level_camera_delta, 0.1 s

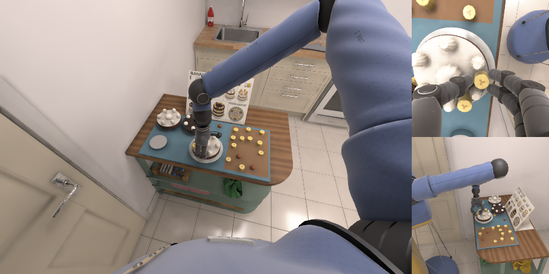R -13 699 468, 1 100 0, -23 0 -97, 25, tips 0 -24 177, 15 23 179, -15 23 178. Base. Head -8 51. Camera 1634, 0 78 62, 100 0 0

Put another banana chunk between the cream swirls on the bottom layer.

R500499500500500500501t500499500i500501500m500500499 B500500500
